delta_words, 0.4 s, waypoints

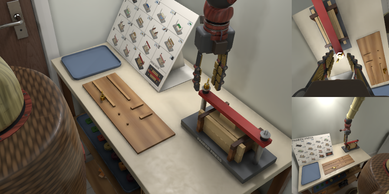R 181 571 723, 0 100 0, -97 0 -23, 48. Camera 732, 0 66 75, 100 0 0

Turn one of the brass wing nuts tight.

R near 1 ccw 52
